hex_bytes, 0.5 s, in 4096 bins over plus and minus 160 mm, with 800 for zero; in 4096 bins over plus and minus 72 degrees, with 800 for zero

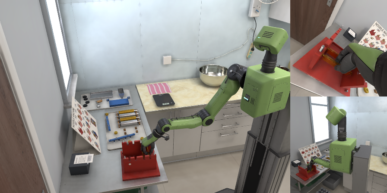R -14 1045 1129, -1 100 1, -99 -1 -17, 2, tips 16 37 124, 24 55 125, 7 54 126, -10 43 56. Base. Camera 1973, -2 49 87, 100 3 0

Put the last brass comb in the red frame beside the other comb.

800800800800800800D8C8027B780280084B80080186D7FD8007F883C800800800
